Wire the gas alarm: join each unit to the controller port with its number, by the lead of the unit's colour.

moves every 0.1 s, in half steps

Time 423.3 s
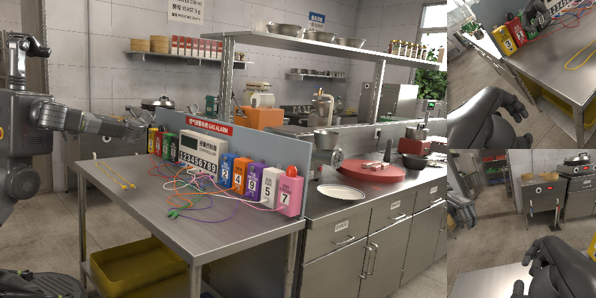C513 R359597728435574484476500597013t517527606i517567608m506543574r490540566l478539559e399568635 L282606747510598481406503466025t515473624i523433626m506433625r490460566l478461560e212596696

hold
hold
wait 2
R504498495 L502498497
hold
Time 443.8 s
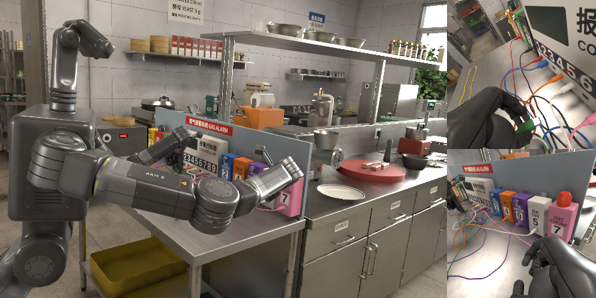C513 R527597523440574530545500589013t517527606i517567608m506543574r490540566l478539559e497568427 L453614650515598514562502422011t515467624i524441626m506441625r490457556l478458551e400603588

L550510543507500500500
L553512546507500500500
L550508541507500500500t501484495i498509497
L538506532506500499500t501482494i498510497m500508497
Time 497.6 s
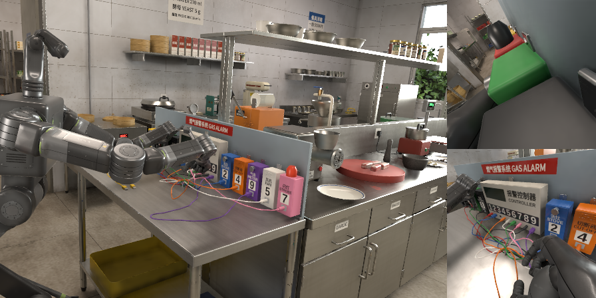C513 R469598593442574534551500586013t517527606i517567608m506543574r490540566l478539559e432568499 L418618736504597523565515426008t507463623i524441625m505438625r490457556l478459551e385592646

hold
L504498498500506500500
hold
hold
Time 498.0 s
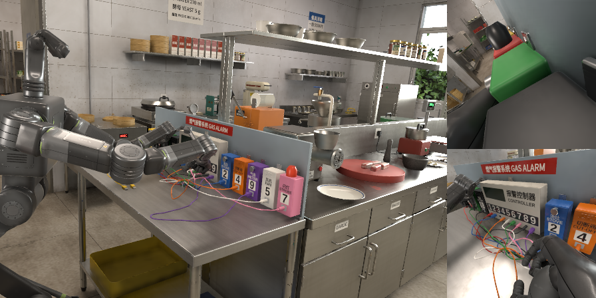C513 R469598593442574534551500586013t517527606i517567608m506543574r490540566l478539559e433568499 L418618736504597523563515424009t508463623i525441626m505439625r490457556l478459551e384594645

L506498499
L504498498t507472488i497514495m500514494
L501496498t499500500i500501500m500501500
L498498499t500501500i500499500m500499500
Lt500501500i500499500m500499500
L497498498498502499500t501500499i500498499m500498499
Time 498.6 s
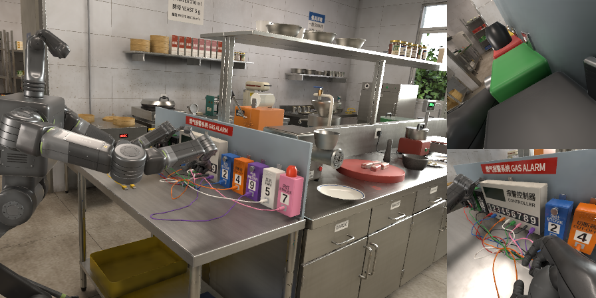C513 R469598593442574534551500586013t517527606i517567608m506543574r490540566l478539559e432568499 L418618736504597523563515424013t507466623i525439626m505437625r490457556l478459551e384594645

L494498495495502494500t501501500i500497500m500497500
L491498495491502488500t504507500i500493500m500494500r500502504l500501502
L488500496490502487500t507507501i499495500m501496501r500501503l500502505
L488500496490502487500t507505501i499498500m501499500r500502506
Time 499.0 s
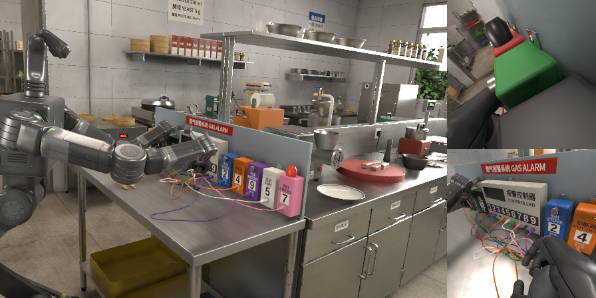C513 R469598593442574534551500586013t517527606i517567608m506543574r490540566l478539559e432568499 L418619736509598519562509423023t510471624i525434626m505433625r490458558l478459553e384595645

L491500495490502487500t504501501m501502500r500501504
L492498497493502490500t501499500r500500504l501500502
Lm500501500r500500502
Lr500500502l500500502
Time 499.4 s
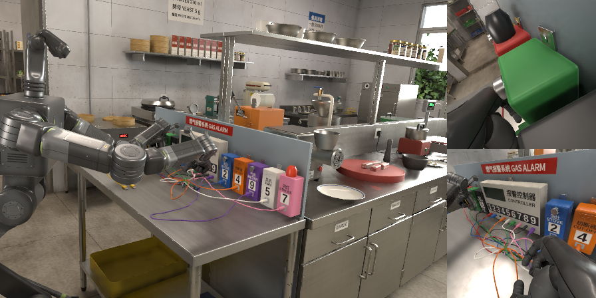C513 R469598593442574534551500586013t517527606i517567608m506543574r490540566l478539559e432568499 L416619735517598513562500421025t515473624i524433626m506434625r490459563l479461557e383595644

Lr500500502l500500502
Lr500500502
Lr500501501
Lr500501501
hold
L498496496
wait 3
L500496497498496499500t500496500i500506500m500505500
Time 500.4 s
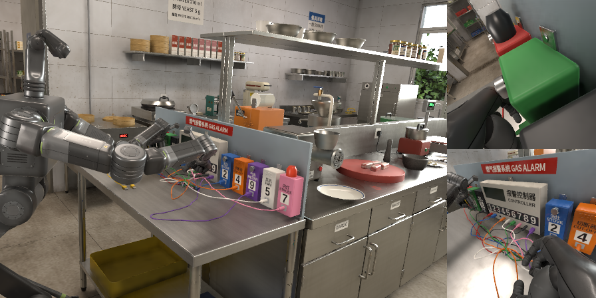C513 R469598593442574534551500586013t517527606i517567608m506543574r490540566l478539559e432568499 L416619735517598513562500421024t515473624i524434626m506434625r490460566l479461559e383596644

L499496494498490496500
L499496494498490496500t500496500i500507499m500505500
L498496496500492497500t500501500i500507500m500505500
L500496497m500505500
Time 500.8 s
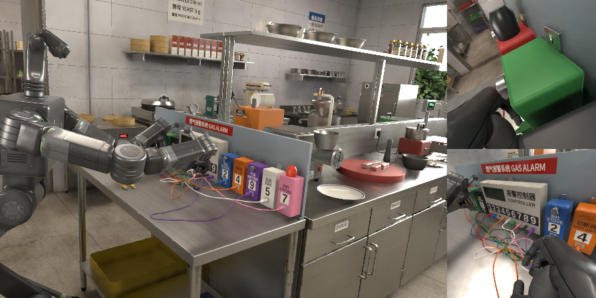C513 R469598593442574534551500586013t517527606i517567608m506543574r490540566l478539559e432568499 L416619735518598513566498425015t515471624i524441626m506441626r490460566l479461559e384595644

Li500500499m500505500
Lm500506500
Lt501489498i499508498m500505498
L500496497500502500500t504468488i496519494m499514492r500500497l500500498
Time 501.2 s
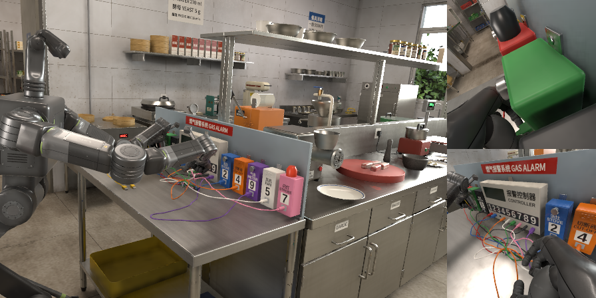C513 R469598593442574534551500586013t517527606i517567608m506543574r490540566l478539559e432568499 L416619735518598513567498425013t515471624i524442625m506444626r490460566l479461559e384594645

L500494500500506503500t507453473i494527487m498523484
L500494500500508503500t508449467i493529484m498525482r500500497l501500497
L500494500500508503500t508449467i493531484m498526483r500500497
Lr500500497l501499498
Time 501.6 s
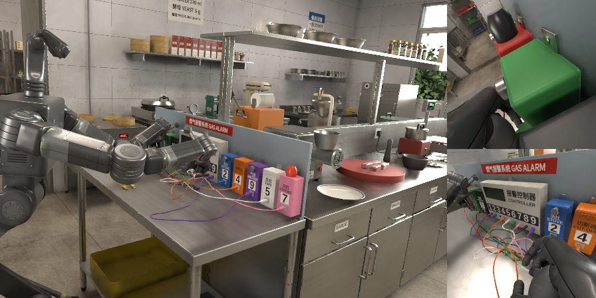C513 R469598593442574534551500586013t517527606i517567608m506543574r490540566l478539559e432568499 L416618735516598513563500423009t515468624i524444626m506444625r490460562l479461556e384595645

Li492531483r500500497l501499498
R500498497 Lr500500497l500500498
Ll500500498
Lr500499497l500500498
L501498498503504500500t509447462i491534480m498528480l500499498
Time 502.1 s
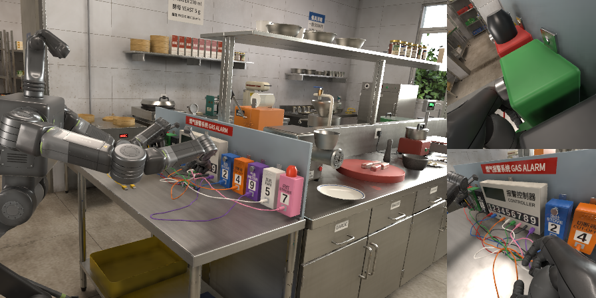C513 R469598593442574534551500586013t517527606i517567608m506543574r490540566l478539559e432568499 L416618735516598513563500422009t515468624i524444626m506444625r491460558l479460553e384595645

L498498499506506499500t509446461i491534479m498529480
L501498498r499499499l500499499
L507498500503500500500l500499499
L512498501501496498500
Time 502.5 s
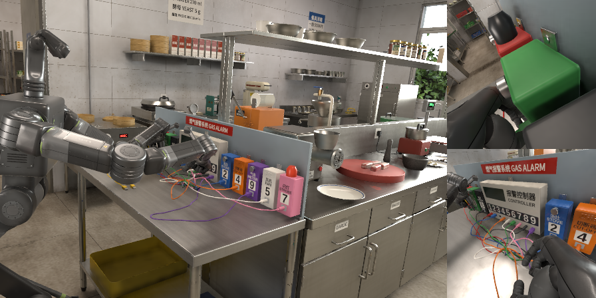C513 R469598593442574534551500586013t517527606i517567608m506543574r490540566l478539559e433568499 L416618735516598515562502421009t514468624i524444626m506444625r490459556l478458551e383596644

L516498502501496498500t510446461i491534479r500498499
L518498503501496498500
L522498504501496498500
L524496505501494498500
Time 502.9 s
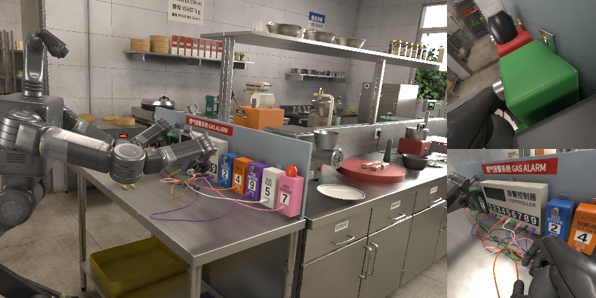C513 R469597593442574534551500586013t517527606i517567608m506543574r490540566l478539559e433568499 L416619736515598516565502424009t512467623i524444626m506443626r490457556l478458551e384594645

L528498506
L529496505500498497500t514446460i492532480m498531478
L528496504501498496500
L527496501
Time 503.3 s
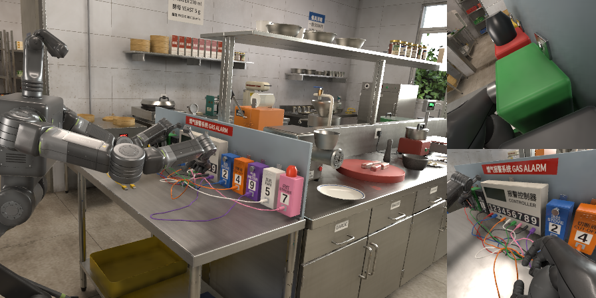C513 R469597593442574534551500586013t517527606i517567608m506543574r490540566l478539559e433568499 L418619737514598516568502427008t506466622i524445626m506442626r490457556l478458551e385591647

L528498499
Lt518448462
L527500501
L527500501500504497500
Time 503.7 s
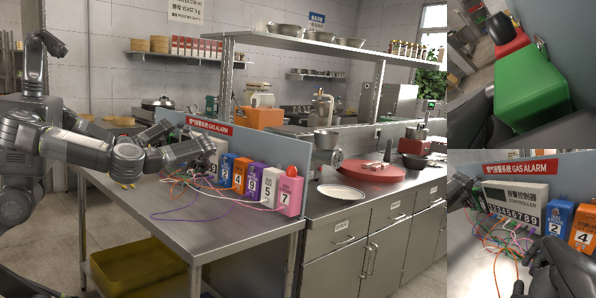C513 R469597593443574534551500586013t517527606i517567608m506543574r490540566l478539559e432568499 L418619737514598517569502428007t504465622i524445626m506441627r490457556l478458551e385591647

L524500501
L527498501
L527498501501504496500
L521498499501508496500
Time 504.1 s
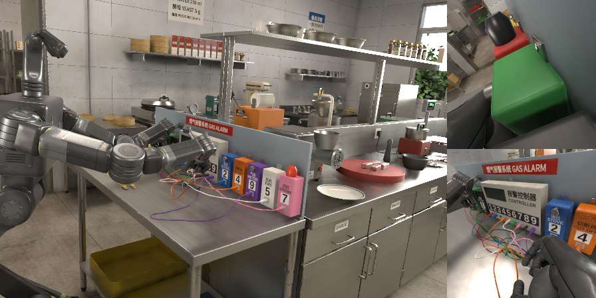C513 R469597593443574534551500586013t517527606i517567608m506543574r490540566l478539559e432568499 L418619737513598516570502428007t504465622i523445626m506441627r490457556l478458551e385590648

L506496495501520496500
L500496493501524496500
L500496493501518498500
hold
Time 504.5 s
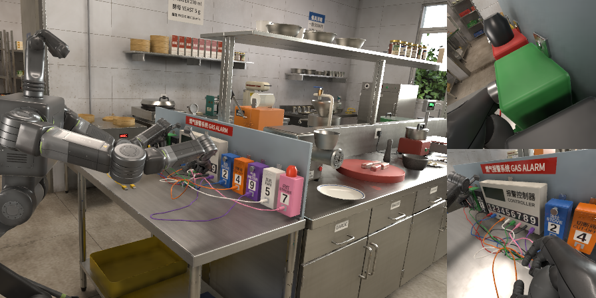C513 R470598593442574534551500586013t517527606i517567608m506543574r490540566l478539559e432568499 L418619737516597516563502422008t506466622i524444626m506442626r490457556l478458551e384594645

hold
hold
L504498495t508469486i496518492m499517491
L502498497t499500500i499500500m500501500
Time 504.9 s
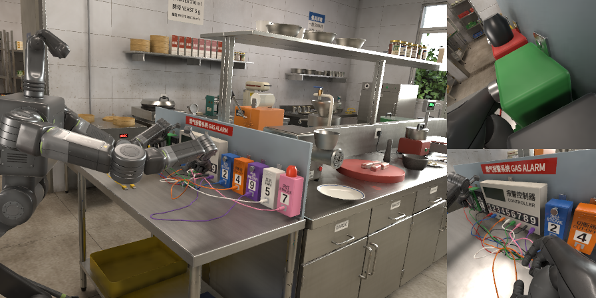C513 R469598593442574534551500586013t517527606i517567608m506543574r490540566l478539559e433568499 L418619737516597516562502422009t507466622i525443626m507442627r490457556l478458551e384594645

Lt500501500i500499500m500499500
Lt500501500i499499500m499499500
L498498496498502499500t500501499i500499499m499498499
L495498496t500501499i500498499m500498499
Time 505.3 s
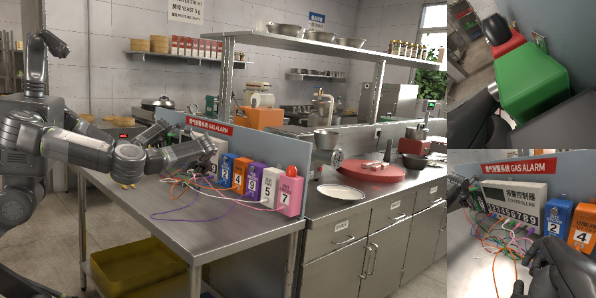C513 R469598593442574534551500586013t517527606i517567608m506543574r490540566l478539559e432568499 L418619736517598515561501421015t506470622i524440626m506439626r490457556l478458551e384595645

L494498495497500498500t504506500i500492499m500493499r500502504l500501503
L493498492t507506501i499491499
L493496492t507503502i499495500r500502507l501502506
L493498492497500500500t504499502m500499500l500501503
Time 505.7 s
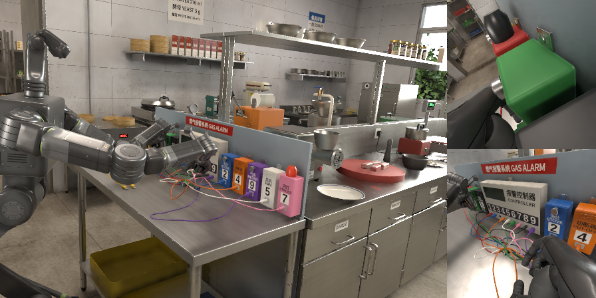C513 R469598593442574534551500586013t517527606i517567608m506543574r490540566l478539559e432568499 L417619736518598513561500421028t513475623i523432625m506433626r490459560l478460555e383595644

Lt502498501i500501500r500500504l500500503
Lr500500502l500500502
Lt501499500r500500502
Li500501500
Lr500500501l501500501
L498494499501500498500t500495500i500504500m500506500l501501501
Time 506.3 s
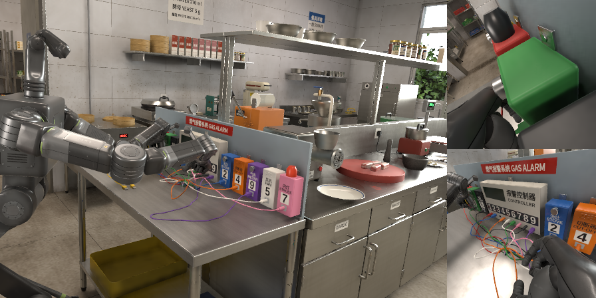C513 R469598593442574534551500586013t517527606i517567608m506543574r490540566l478539559e432568499 L417619735517598512561499421025t515473624i523434625m506433626r490460565l478460558e383595645

L497494498502502497500i500505500
L495494496504502495500t500495500i500505500m500506500
Lt500501500i500505500m500506500
L497496498502500497500i500505500m500506500
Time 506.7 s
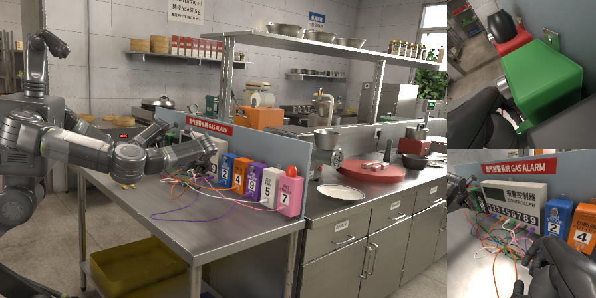C513 R469598593442574534551500586013t517527606i517567608m506543574r490540566l478539559e432568499 L416619735520597514561499421015t515470625i523440625m506440626r490460566l479461559e383596644

L498498499i500505500m500506499
Li500506500m500501499
Lt501486496i499505498m500505497
Lt504465486i497514493m499515492r500500498l500499498
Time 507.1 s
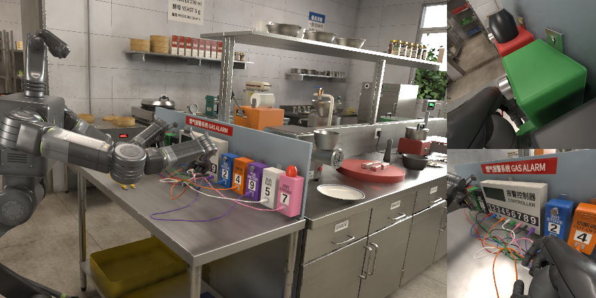C513 R469598593442574534551500586013t517527606i517567608m506543574r490540566l478539559e432568499 L416619736520597514561499421013t515471625i524443626m506444625r490460566l479461559e383597644

L502494497500498503500t507450471i495523487m498523486r500500497l500500497
L501492498499496504500t508448466i495526485m498526483r500500497l501500497
L501490498498496506500i495527485r500500497l501499498
Lt508449467r500500497l501499498
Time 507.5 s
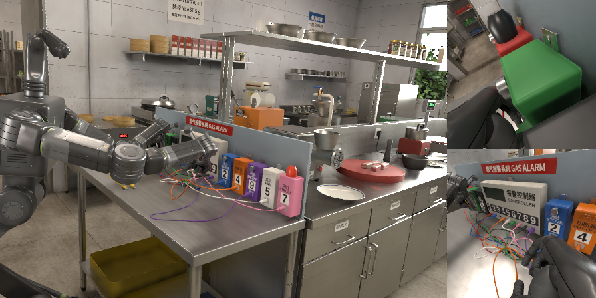C513 R469598593442574534551500586013t517527606i517567608m506543574r490540566l478539559e432568499 L416619735518597514562500422009t515468624i523443625m506444625r490460562l479460556e383595644

L501492498r500500497l500500498
Li495527485r500500497l500500498
hold
Lr500499497l500499498
